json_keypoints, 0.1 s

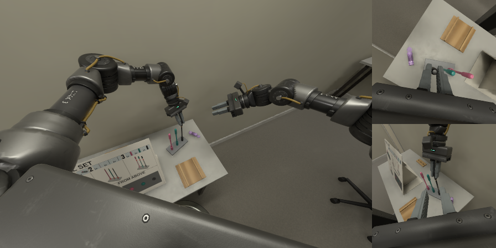R 579 -12 327, -12 85 -52, 99 15 1, 26. L 555 157 209, -23 -36 -91, -85 52 1, 12. Base. Head 14 52. Camera 123 19 766, 60 15 -78, 25 -97 0
{"right": {"points": [593.5, -114.1, 388.8, 556.1, -15.8, 326.7, 601.2, -9.0, 327.1]}, "left": {"points": [582.4, 199.4, 318.3, 541.6, 165.2, 209.6, 569.0, 148.4, 209.3]}, "base": [0.0, 0.0, 0.000], "head": [0.250, 0.901]}

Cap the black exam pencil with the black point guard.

{"right": {"points": [593.5, -113.9, 388.8, 556.2, -15.6, 326.7, 601.3, -8.8, 327.0]}, "left": {"points": [581.6, 199.2, 312.1, 545.9, 161.8, 203.3, 563.1, 151.3, 203.2]}, "base": [0.2, 0.0, 0.000]}
